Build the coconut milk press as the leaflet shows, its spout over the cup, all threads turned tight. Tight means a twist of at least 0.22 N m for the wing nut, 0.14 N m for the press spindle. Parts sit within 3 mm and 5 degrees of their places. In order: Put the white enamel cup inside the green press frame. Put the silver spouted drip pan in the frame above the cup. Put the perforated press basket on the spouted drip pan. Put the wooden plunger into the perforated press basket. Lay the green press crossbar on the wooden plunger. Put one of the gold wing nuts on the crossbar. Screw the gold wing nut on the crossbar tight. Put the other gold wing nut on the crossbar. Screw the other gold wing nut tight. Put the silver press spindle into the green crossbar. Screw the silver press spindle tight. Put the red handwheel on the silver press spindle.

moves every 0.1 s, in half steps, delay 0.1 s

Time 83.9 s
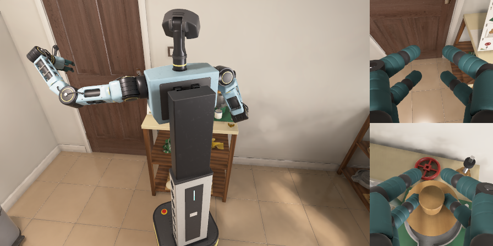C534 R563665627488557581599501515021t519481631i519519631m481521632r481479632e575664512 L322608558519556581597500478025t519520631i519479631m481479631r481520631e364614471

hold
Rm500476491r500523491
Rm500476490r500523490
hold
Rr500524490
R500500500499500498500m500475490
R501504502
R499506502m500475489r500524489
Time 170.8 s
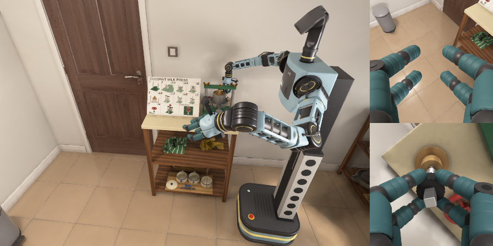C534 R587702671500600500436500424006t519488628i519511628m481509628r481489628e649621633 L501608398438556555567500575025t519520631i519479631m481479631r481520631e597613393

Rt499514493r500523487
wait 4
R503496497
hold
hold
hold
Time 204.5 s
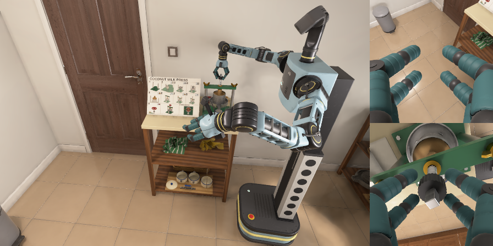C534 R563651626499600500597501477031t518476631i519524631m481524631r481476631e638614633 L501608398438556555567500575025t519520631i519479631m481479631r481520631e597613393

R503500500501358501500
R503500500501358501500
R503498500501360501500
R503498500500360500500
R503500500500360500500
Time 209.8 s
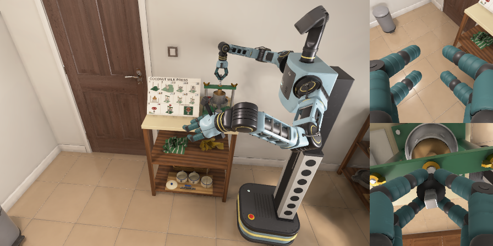C534 R563652626500600500589500455006t519489629i519511629m481511630r481489630e638614633 L501608398438556555567499575025t519520631i519479631m481479631r481520631e597613393

R503494503500640500500
R503492503500640500500
R503492503500638500500
R503492503500624500500
R503492503500604500500
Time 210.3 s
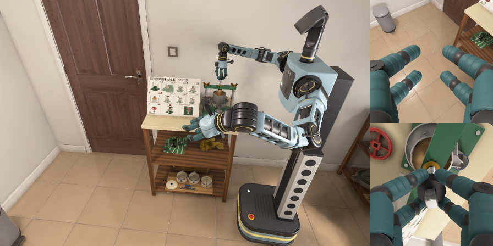C534 R563653626500600500510500401006t519489629i519511629m481511630r481489629e638615633 L500608398438556555567500575025t519520631i519479631m481479631r481520631e597613393

R503492503500584500500
R503492503500568500500
R503492503500554500500
R501492501500542500500
R501492501501528501500t500509496i500484492m500483491r500515492
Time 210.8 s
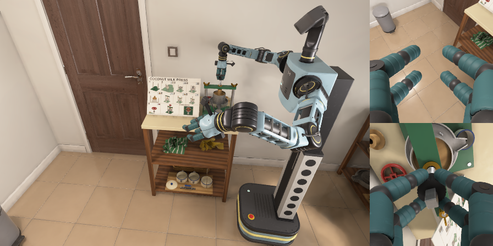C534 R563653626500600500458500409005t519489629i519511629m481511630r481490629e638615633 L501608398438556555567500575025t519520631i519479631m481479631r481520631e597613392

hold
hold
R503500500500500500500
hold
hold
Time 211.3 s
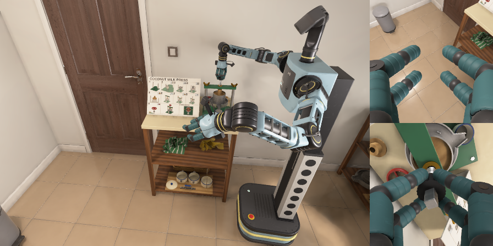C534 R563653626500600500451500413004t519489629i519510629m481511629r481491629e638615633 L501608398438556555567500575025t519520631i519479631m481479631r481520631e597613393

hold
R503498500500502500500
Rt499506497i500490495m500488494r500510495
Rt500502499i500497499m500497499r500503499
Rt500499500i500501500m500501500r500499500
Rt500497500i500504500m500503500r500497500
Rt500495500i500507500m500505500r500493500
Rt499488501i500514501m500511501r500486501
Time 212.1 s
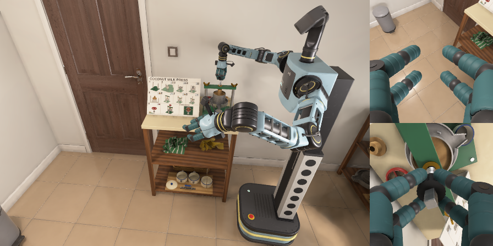C534 R563653626500600500452500412008t520487629i519511629m481513629r481490629e637615633 L501608398438556555567500575025t519520631i519479631m481479631r481520631e597613393

Rt499486502i500517502m500513501r500482502
Rt499492502i500518502m500509501r500482502
Rt500498501i500508501m500504501r500492501
Ri500501501r500500501
Rt500501500i500497500r500503500
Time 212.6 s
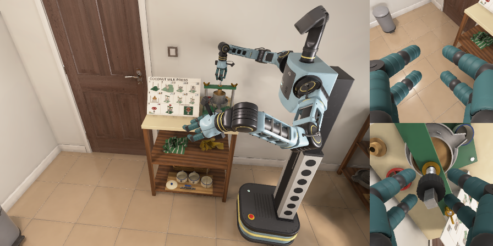C534 R563653626500600500451500413037t519475631i519528631m481525631r481472631e637615633 L501608398438556555567500575025t519520631i519479631m481479631r481520631e597613393

Ri500497500r500503500
R504498501t500499500i500499500m500501500r500501500
R504492501
R503482500r500499500
R503466500t500499500
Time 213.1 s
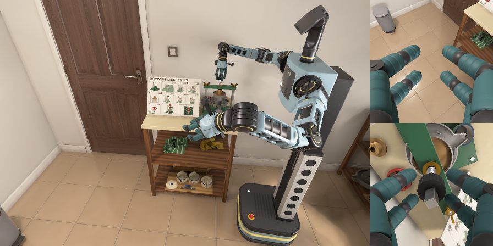C534 R563652626500600500451500413035t519475631i519526631m481526631r481475631e637615633 L501608398438556555567500575025t519520631i519479631m481479631r481520631e597613393

R503452500
R503440500e482484499
R503438500e486478500
R501446501e486476500
R501460501e492482500
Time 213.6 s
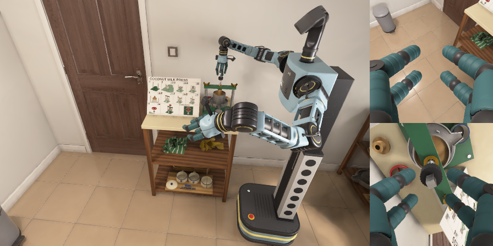C534 R563641626500600500451500413035t519474631i519526631m481526631r481474631e635612633 L501608398438556555567500575025t519520631i519479631m481479631r481520631e597613393

R501476501
hold
hold
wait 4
R503502500
hold
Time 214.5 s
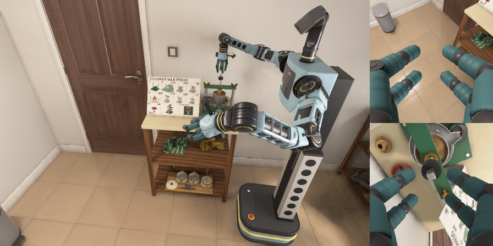C534 R563638626500600500451500413035t519474631i519526631m481526631r481474631e634610633 L501608398438556555567500575025t519520631i519479631m481479631r481520631e597613393

hold
hold
hold
B500495501
B501483504
R504500504 B503468509
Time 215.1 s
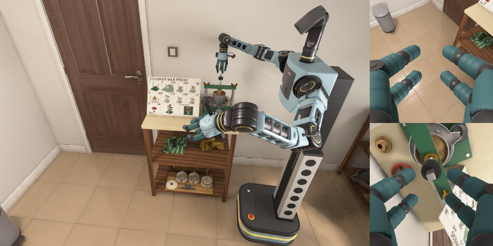C534 R563638626500600500451500413035t519474631i519526631m481526631r481474631e634610636 L501608398438556555566499575025t519520631i519479631m481479631r481520631e598613395

B504456512
B504450513
B504450513
B504457511
B503469508
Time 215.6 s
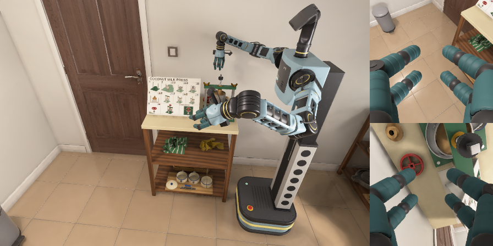C534 R560639648500600500455499411035t519474631i519526631m481526631r481474631e630610659 L508607418436556552563500578025t519520631i519479631m481479631r481520631e605613417

B501485504
hold
hold
hold
hold
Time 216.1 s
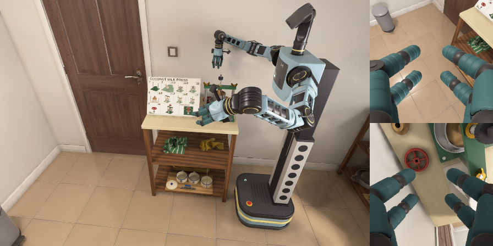C534 R558637650500600500456500410035t519474631i519526631m481526631r481474631e629610662 L509608419435556552562499578025t519520631i519479631m481479631r481520631e606613420

hold
hold
hold
hold
hold
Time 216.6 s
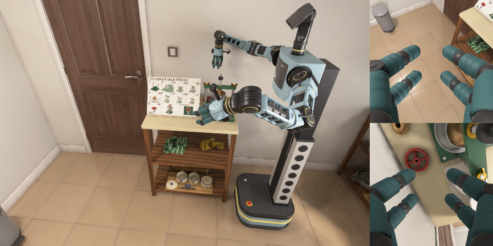C534 R558638651500600500456500410035t519474631i519526631m481526631r481474631e630610663 L509608421435556552562500578025t519520631i519479631m481479631r481520631e606613420

R503506500e496510498 L503508500e497508503
R503524503e497524500 L503522503e499522501
R503542503e497540500 L503538503e499540501
R503550500e497552500 L504548502e496552501
R503544500e496550498 L504544502e496550501
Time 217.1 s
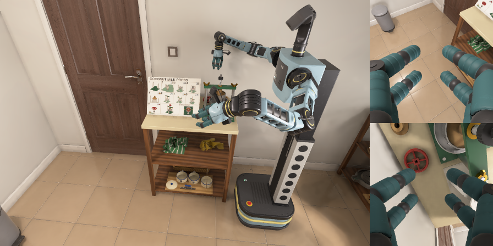C534 R559642651500600500456500410035t519474631i519526631m481526631r481474631e630615663 L509612420435556552562500578025t519520631i519479631m481479631r481520631e606619420

R503530500e496534498 L503530500
hold
hold
hold
R503500500 L504500502
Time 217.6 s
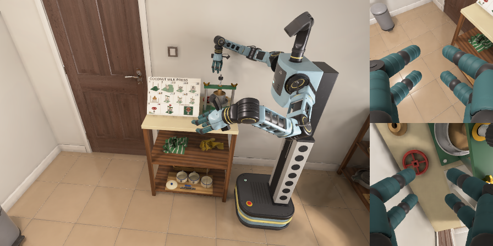C534 R559647651500600500456500410035t519474631i519526631m481526631r481474631e629620662 L509617420435556552562500578025t519520631i519479631m481479631r481520631e606623420

hold
hold
R501508504500502500500t500492500i500509500m500509500r500492500
R501518507500504500500t500480500i500521500m500521500r500480500
R498536515500510500500t500469500i500532500m500531500r500469500
R495552521500514500500t500467500i500533500m500532500r500468500
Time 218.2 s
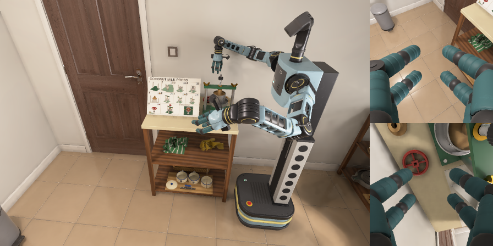C534 R558649651500600500455500411059t519462631i519537631m481537632r481463632e630620663 L509617420435556552562500578025t519520631i519479631m481479631r481520631e606623420

R493570528500518500500m500524499r500476499
R491580532500520500500t500489499i500513499r500486499
R491586535500522500500
R491588535501522501500i500502500
R491588535501522501500
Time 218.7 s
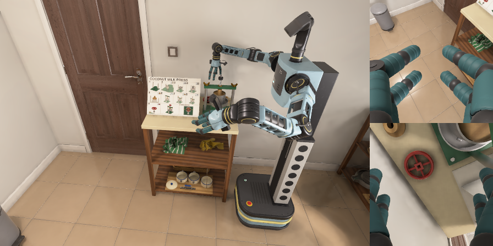C534 R556664657501600500443500418112t519434631i519565631m481566631r481434631e631624662 L509617420435556552562500578025t519520631i519479631m481479631r481520631e606623420

R491590535501522501500
R491590535501524501500
R490590533501524501500
R490590536501524501500
R488590535501522501500
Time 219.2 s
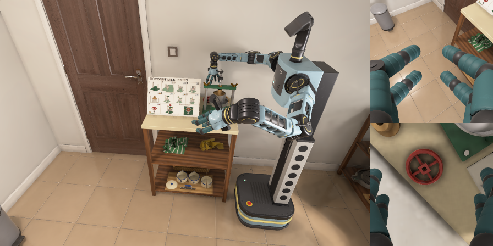C534 R553683665501600500431500428112t519434631i519566631m481566631r481434631e629629661 L509617420435556552562500578025t519520631i519479631m481479631r481520631e606623420

R490590536501522501500
R490588533501522501500
R491580532501522501500
R493572528501518501500
R495556521501514501500
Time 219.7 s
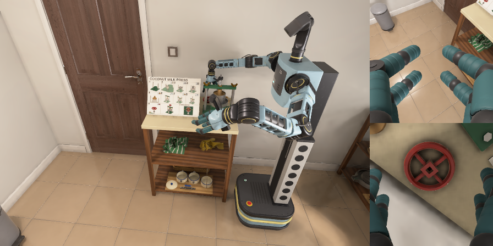C534 R551701672501600500420501440112t519434631i519566631m481566631r481434631e624635656 L509617420435556552562500578025t519520631i519479631m481479631r481520631e606623420

R496538514501510501500
R498520507
R501508504
hold
hold
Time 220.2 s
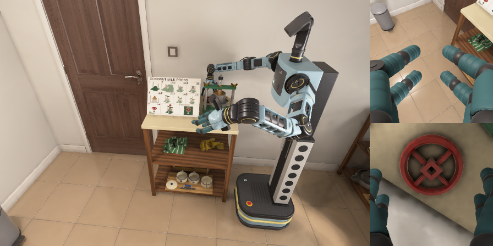C534 R550708674501600500417500445112t519434631i519566631m481566631r481434631e622637655 L509617420435556552562500578025t519520631i519479631m481479631r481520631e606623420

hold
R501506499
R501514499
R501528499
R500538500500500503500
R501548501
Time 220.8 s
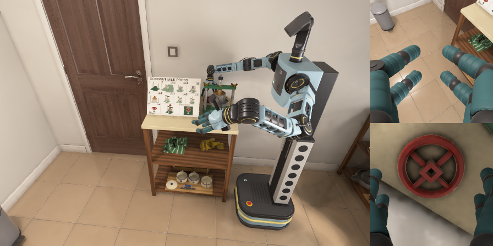C534 R550712674500600500417500445112t519434631i519566631m481566631r481434631e621638654 L509617420435556552562500578025t519520631i519479631m481479631r481520631e606623420

R501554499
R503550500
R503542500t500504500i500496500m500496500r500504500
R503530500t500505502i500492503m500492503r500508503
R503518500t500503500i500497500m500497500r500503500
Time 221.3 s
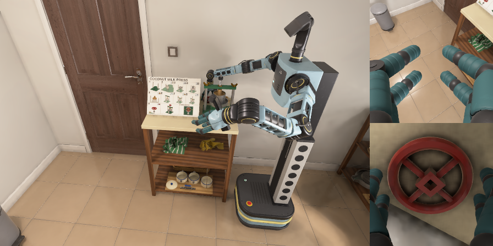C534 R549722674500600500417499445110t519437631i519563632m481563631r481437632e619642650 L509617420435556552562500578025t519520631i519479631m481479631r481520631e606623420

R503510500t500505501i500492502m500491502r500508502
Rt500511502i500484503m500483503r500517503
Rt500511502i500484503m500483503r500517503
Rt500512502i500482503m500483503r500519503
Rt500520503i500468502m500469502r500532502
Rt500525503i500461501m500461501r500539501
Ri500460501r500540501
Rm500461500
hold
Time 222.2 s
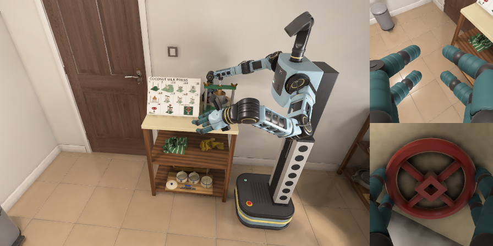C534 R550723674499600500417499445099t519442632i519557633m481557633r481442633e618642650 L509617420435556552562500578025t519520631i519479631m481479631r481520631e606623420

hold
R503494500
R503484500
R504466499
R506446497501498499500
R510422491500492497500
R514400485500488497500
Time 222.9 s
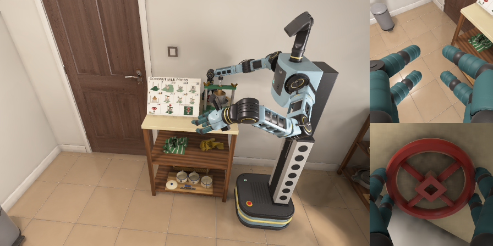C534 R550715674500600501418500443099t519442632i519558633m481557633r481442633e621640653 L509617420435556552562500578025t519520631i519479631m481479631r481520631e606623420

R517380480499484499500
R521368476499480499500
R524362473497476500500
R526358472499474499500
R524358470499474499500
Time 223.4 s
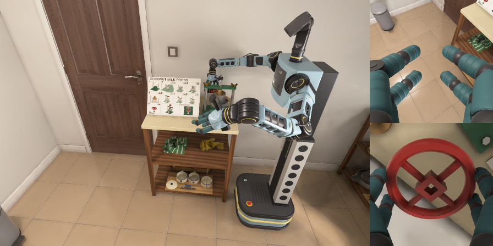C534 R554689669500600501427500432099t519442632i519558633m481557633r481442633e630630661 L509617420435556552562500578025t519520631i519479631m481479631r481520631e606623420

R524356470499474499500
R524358470499476499500
R524358470499474499500
R520368468499470499500
R516378467499464499500
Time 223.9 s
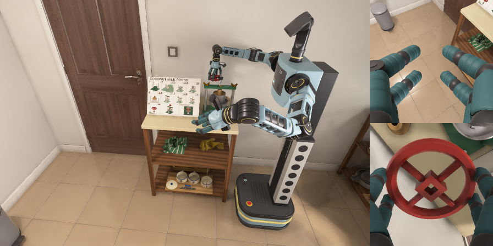C534 R558660663500600501440501420099t519442632i519558633m481557633r481442633e633621663 L509617420435556552562500578025t519520631i519479631m481479631r481520631e606623420

R508396464499456499500
R499412460499448499500e471476494
R491430457499440499500e471468494
R488442454499436499500e469466493
R485448454499432499500e468468491
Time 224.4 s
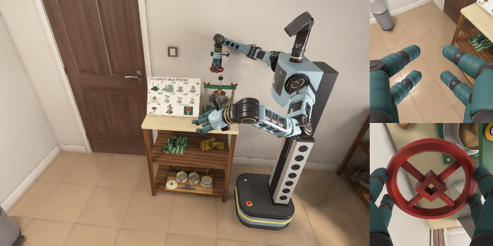C534 R557643654500600501474501403099t519442632i519558633m481557633r481442633e628616662 L509617420435556552562500578025t519520631i519479631m481479631r481520631e606623420

R486452451500432500500e468468491
R490458447499430501500e472466490 Le499500501
R496466442499430501500e481466491
R508482431499430501500e490472495
R523500420500432500500
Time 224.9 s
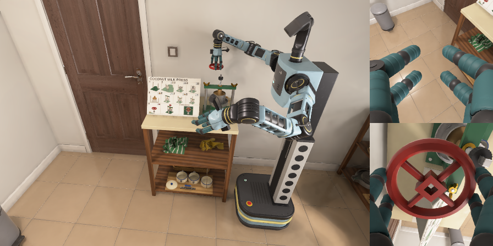C534 R555635643500600501524501403099t519442632i519558633m481557633r481442633e624609661 L509617420435556552562500578025t519520631i519479631m481479631r481520631e606623420

R533516417499438499500
R538524417499446499500
R533524432499458499500
R525520450497470500500
R516512472
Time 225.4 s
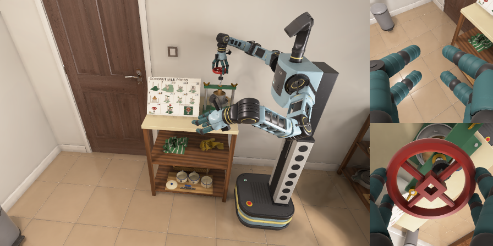C534 R561639627500600501558501418099t519442632i519558633m481557633r481442633e625610661 L509617420435556552562499578025t519520631i519479631m481479631r481520631e606623420

R511506488497492500500
hold
hold
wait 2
R503500500
R503502500
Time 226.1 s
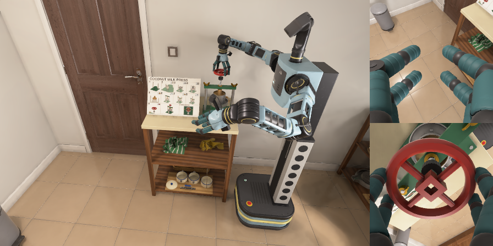C534 R562640625500600500561500421099t519442632i519558633m481557633r481442633e625610661 L509617420435556552562500578025t519520631i519479631m481479631r481520631e606623420

R504506502
R504508502
R504508502497500500500
R503508500
R503508500
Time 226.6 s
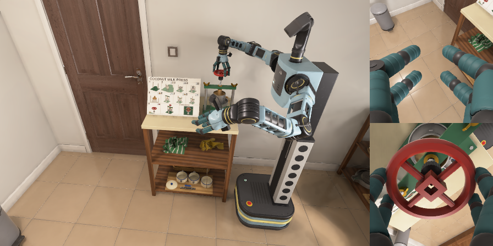C534 R563642625500600499561499421099t519442632i519558633m481557633r481442633e626611662 L509617420435556552562500578025t519520631i519479631m481479631r481520631e606623420

R503510500500500500500
R504512502t499525503i501461501m501462501r501540501
R504512502i501461501m501462501r501540501
R503512500i501461501m501462501r501540501
R503512500i501460501m501461501r501539501
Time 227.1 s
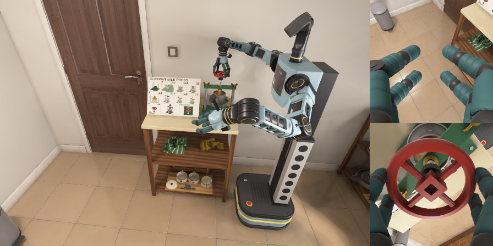C534 R563644625501600499561499421099t519442632i519558633m481557633r481442633e627612662 L509617420435556552562500578025t519520631i519479631m481479631r481520631e606623420

R503512500i501460501m501461501r501539501
R503512500i501460501m501461501r501539501
R503510500i501460501m501461501r501539501
R503508500i501460501m501461501r501539501
Ri501460501m501461501r501539501
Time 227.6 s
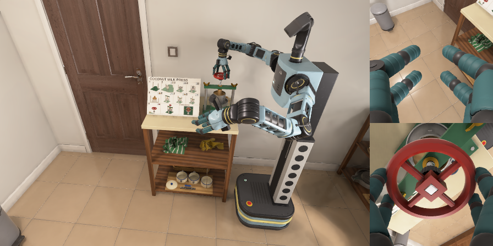C534 R563647625501600499561499421099t519442632i519558633m481557633r481442633e627612662 L509617420435556552562500578025t519520631i519479631m481479631r481520631e606623420

Ri501460501m501461501r501539501
Ri501460501m501461501r501539501
Ri501460501m501461501r501539501
Ri501460501m501462501r501539501
Ri501460501m501462501r501539501
R501500501i501460501m501462501r501539501
R501504501i501460501m501461501r501539501
R504506502i501460501m501461501r501539501
Ri501460501m501461501r501539501
Ri501460501m501462501r501539501
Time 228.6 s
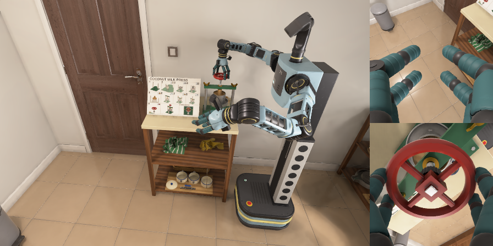C534 R563648625500600499561499421099t519442632i519558633m481557633r481442633e627612662 L509617420435556552562499578025t519520631i519479631m481479631r481520631e606623420

R501498501i501460501m501462501r501540501
Ri501460501m501462501r501539501
Ri501460501m501462501r501539501
Ri501460501m501462501r501539501
Ri501460501m501462501r501539501
Ri501460501m501462501r501539501
R504500502t499512502i501480503m501481502r501520503
Rt500501500i500501500m500501500r500500499
Rt500498500i500502500m500502500r500498500
Rt500497500i500502500m500503500r500497500
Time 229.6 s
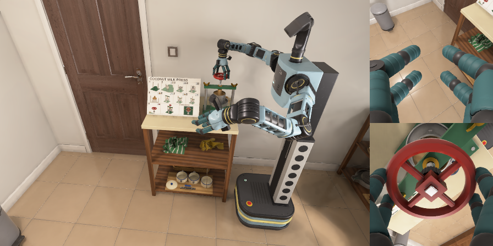C534 R563648625500600499561499421104t519440632i519561633m481560633r481440632e627612662 L509617420435556552562500578025t519520631i519479631m481479631r481520631e606623420

Rm500501501r500498501
hold
R501500501
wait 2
R503496500
R503490500
R503478500
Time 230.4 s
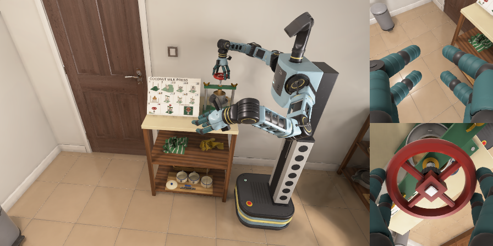C534 R563647625501600499561499421106t519438632i519561633m481561633r481439633e627612662 L509617420435556552562500578025t519520631i519479631m481479631r481520631e606623420

R503464500t500498500i500501500m500502499r500499499
R502448496503500500500t500497500i500503499m500503499r500497499
R497440484506500497500t500497499i500504498m500504498
R490442466510500496500r500497499e447464475
R482454438519500494500t500498499i500503499m500503499r500498499e431448462
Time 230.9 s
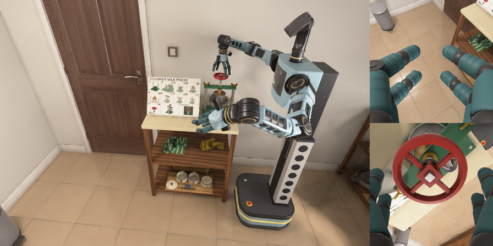C534 R562637623501600502561500421112t519435631i519564631m481564632r481436632e622609660 L509617420435556552562500578025t519520631i519479631m481479631r481520631e606623420

R473472411527500491500m500502499r500498499e414432443
R466488388534500490500e397424418
R463502375539500489500e389418392
R463512375539500489500e399418376
R466518385536500489500e413428368
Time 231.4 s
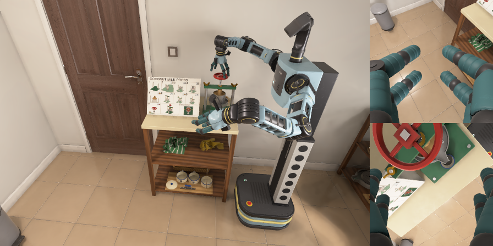C534 R555635601509596525561514422112t519434631i519566631m481566631r481434631e602594643 L509617420435556552562500578025t519520631i519479631m481479631r481520631e606623420

R472518407529500493500e437442379
R481514434520500495500e458458403
R491510460511500498500e476472435
R497506481
hold
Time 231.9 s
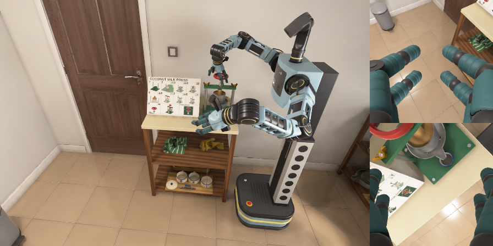C534 R551638587514591539562523425112t519434631i519566631m481566631r481434631e594585624 L509617420435556552562500578025t519520631i519479631m481479631r481520631e606623420

hold
hold
hold
hold
hold
hold
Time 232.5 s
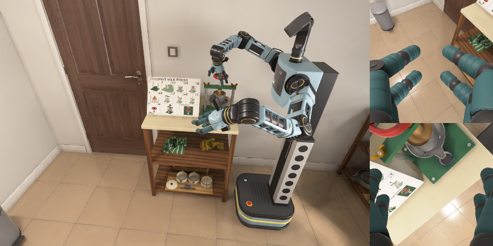C534 R551638587513591539562523425112t519434631i519566631m481566631r481434631e593585624 L509617420435556552562499578025t519520631i519479631m481479631r481520631e606623420

hold
hold
hold
hold
hold
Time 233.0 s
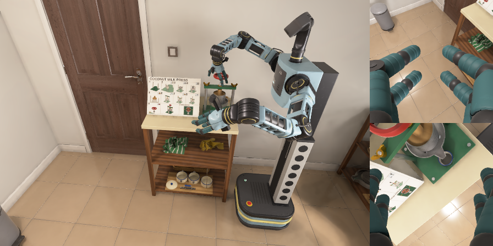C534 R551638587513591539562523425112t519434631i519566631m481566631r481434631e593585624 L509617420435556552562499578025t519520631i519479631m481479631r481520631e606623420

hold
hold
hold
hold
hold
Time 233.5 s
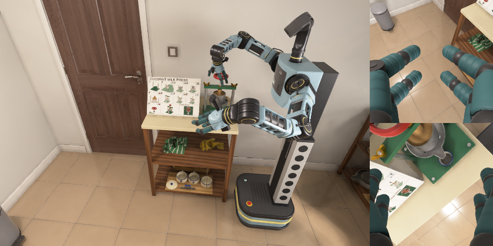C534 R551638587513591539562523425112t519434631i519566631m481566631r481434631e593585624 L509617420435556552562499578025t519520631i519479631m481479631r481520631e606623420

done
